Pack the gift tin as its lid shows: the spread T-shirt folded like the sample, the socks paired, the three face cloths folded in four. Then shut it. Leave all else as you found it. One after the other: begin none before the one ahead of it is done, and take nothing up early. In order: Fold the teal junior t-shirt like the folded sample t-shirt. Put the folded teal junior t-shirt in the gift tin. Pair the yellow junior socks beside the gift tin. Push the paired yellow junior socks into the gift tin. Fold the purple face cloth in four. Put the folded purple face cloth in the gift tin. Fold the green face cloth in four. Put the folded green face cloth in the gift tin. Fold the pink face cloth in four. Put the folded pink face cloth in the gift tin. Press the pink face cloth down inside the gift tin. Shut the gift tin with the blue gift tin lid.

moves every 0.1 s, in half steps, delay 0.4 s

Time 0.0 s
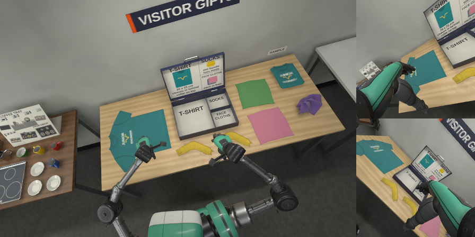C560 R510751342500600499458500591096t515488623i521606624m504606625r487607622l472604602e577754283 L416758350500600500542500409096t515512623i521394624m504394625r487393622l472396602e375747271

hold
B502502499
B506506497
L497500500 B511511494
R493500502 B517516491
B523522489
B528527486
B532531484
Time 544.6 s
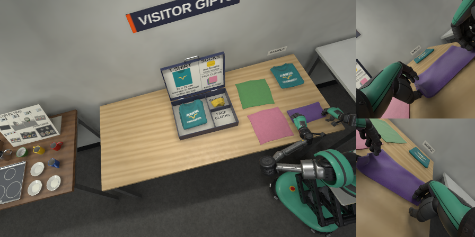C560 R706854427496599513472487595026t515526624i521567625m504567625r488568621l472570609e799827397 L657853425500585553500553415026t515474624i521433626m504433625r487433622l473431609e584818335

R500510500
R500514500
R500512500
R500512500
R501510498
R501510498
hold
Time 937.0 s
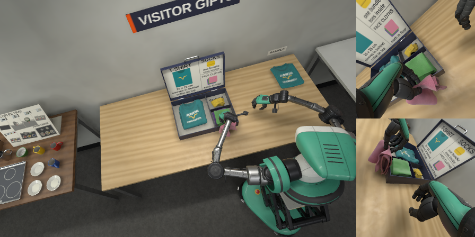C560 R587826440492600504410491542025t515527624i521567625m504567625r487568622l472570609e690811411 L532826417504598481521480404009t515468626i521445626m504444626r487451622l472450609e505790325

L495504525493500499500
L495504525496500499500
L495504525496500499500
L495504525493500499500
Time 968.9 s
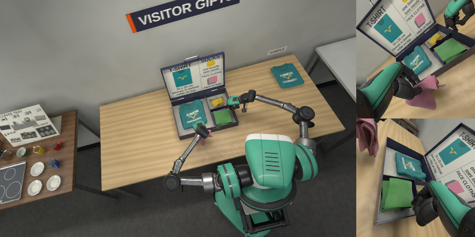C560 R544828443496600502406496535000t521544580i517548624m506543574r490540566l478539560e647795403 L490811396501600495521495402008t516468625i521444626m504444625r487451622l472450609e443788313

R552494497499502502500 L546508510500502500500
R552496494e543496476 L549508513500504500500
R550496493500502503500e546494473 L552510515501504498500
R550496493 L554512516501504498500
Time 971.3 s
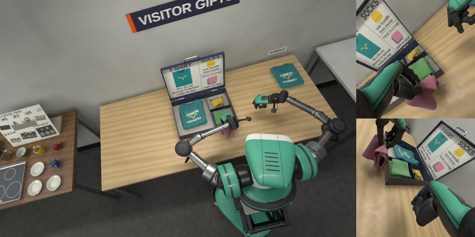C560 R585825441492600504410491542000t521544580i517548624m506543574r490540566l478539560e679796382 L534820411501600495517494402008t516468625i521444626m504444625r487451622l472450609e460786357

hold
hold
hold
hold
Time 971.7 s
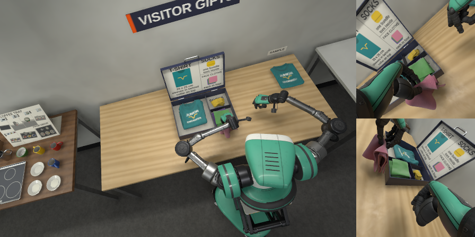C560 R585825441492600504410491542000t521544580i517548624m506543574r490540566l478539560e679796382 L534820411501600495517494402008t516468625i521444626m504444625r487451622l472450609e460786357

hold
hold
L500500500
L500502500
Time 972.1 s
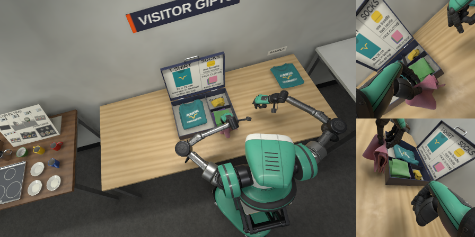C560 R585825441492600504410491542000t521544580i517548624m506543574r490540566l478539560e679796382 L534820411501600495517494402008t516468625i521444626m504444625r487451622l472450609e460786357

L499506502497500500500
L499508504496500499500
L501510506494500498500
L499512507493500499500
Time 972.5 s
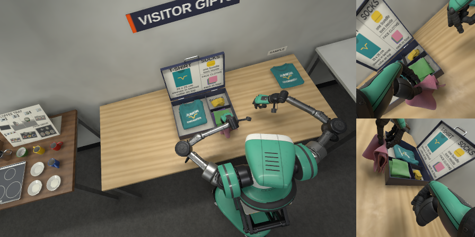C560 R585825441492600504410491542000t521544580i517548624m506543574r490540566l478539560e679796382 L534820411501600495517494402008t516468625i521444626m504444625r487451622l472450609e460786357

L497512510493500499500
L497512510491500498500
L498510512491500498500
L497510513493500499500
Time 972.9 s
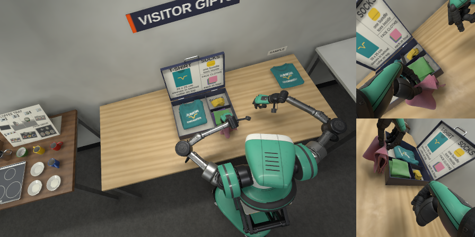C560 R585825441492600504410491542000t521544580i517548624m506543574r490540566l478539560e679796382 L534822412502600491517491402008t516468625i521444626m504444625r487451622l472450609e461787358

L497508516493500499500
L497506516493500499500
L497504516493500499500
L495506519494500498500
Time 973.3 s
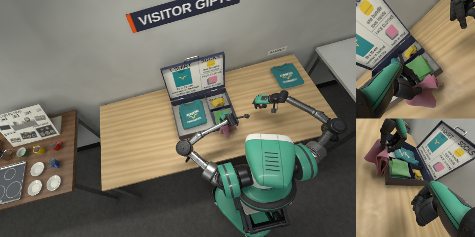C560 R585825441492600504410491542000t521544580i517548624m506543574r490540566l478539560e679796382 L533825414503599485517484403008t516468626i521445626m504444625r487451622l472450609e462788359

L495506522494500498500
L495504522493500499500
L496504523493500499500
L495504525496500499500
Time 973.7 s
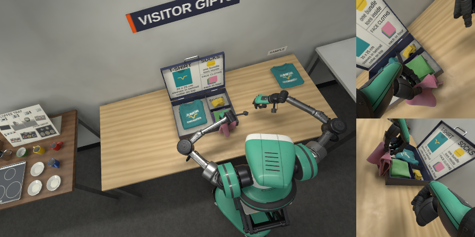C560 R585825441492600504410491542000t521544580i517548624m506543574r490540566l478539560e679796382 L533826418503598479517479404008t516468626i521445626m504444625r487451622l472450609e463789360

L495504525496500499500
L494504523493500499500
L494504523493500499500e512494510
L495504522494500498500
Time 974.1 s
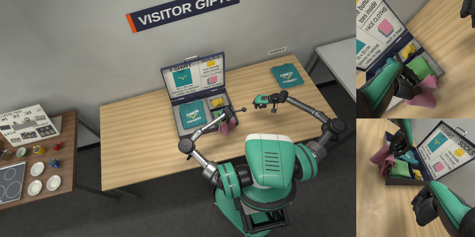C560 R585825441492600504410491542000t521544580i517548624m506543574r490540566l478539560e679796382 L532827423504597474516474405008t516468626i521445626m504444625r487451622l472450609e465790363

L495504522494500498500
L495506522493500499500
L496504523493500499500
L496504523493500499500
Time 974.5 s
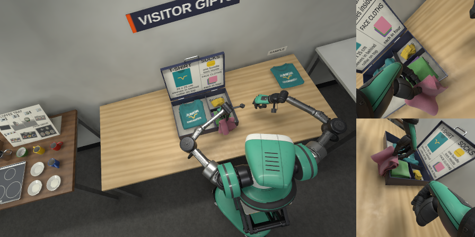C560 R585825441492600504410491542000t521544580i517548624m506543574r490540566l478539560e679795382 L530828428505595470516469406008t516468626i521445626m504444625r487451622l472450609e468789365

L495504522493500499500
L495504522493500499500
L495506522493500499500
L495506522493500499500
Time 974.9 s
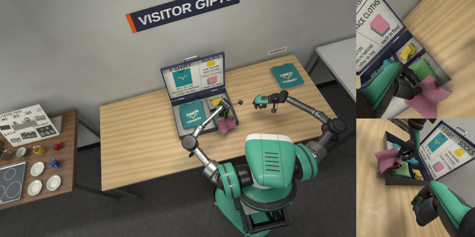C560 R585825441492600504410491542000t521544580i517548624m506543574r490540566l478539560e679795382 L530830432506593464515464408008t516468626i521445626m504444625r487451622l472450609e471790368

L496506520491500498500
L496506520493500499500
L495506522496500499500
L495506522497500500500
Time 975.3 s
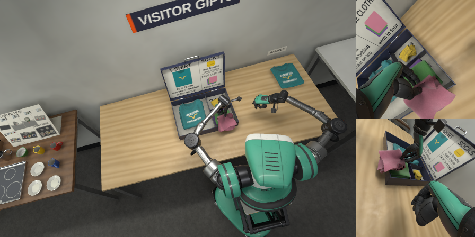C560 R585825441492600504410491542000t521544580i517548624m506543574r490540566l478539560e679795382 L528831437507591459515458410008t516468626i521445626m504444625r487451622l472450609e475790370

L495506522497500500500
L496506520497500500500
L496508520496500499500
L496508520
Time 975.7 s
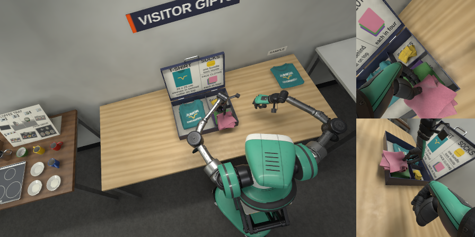C560 R585825441492600504410491542000t521544580i517548624m506543574r490540566l478539560e679795382 L527832441508589454515454413008t516468626i521445626m504444625r487451622l472450609e479791373

L496508520498500499500
L496506520
L495506519
L495506519
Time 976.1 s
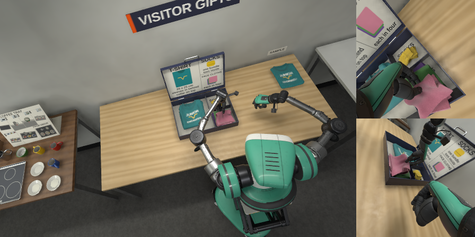C560 R585825441492600504410491542000t521544580i517548624m506543574r490540566l478539560e679795382 L526834445508587451514451414008t516468626i521445626m504444625r487451622l472450609e483791375

L495506519
L497504519
L497504516
L498502512
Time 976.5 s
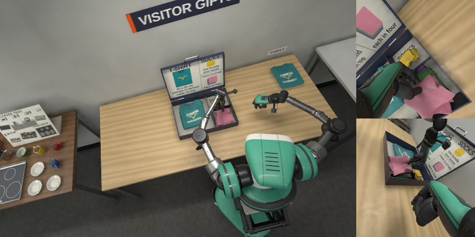C560 R585825441492600504410491542000t521544580i517548624m506543574r490540566l478539560e679795382 L525835450508587451514450414008t516468626i521445626m504444625r487451622l472450609e487791377

L498502509
hold
hold
hold
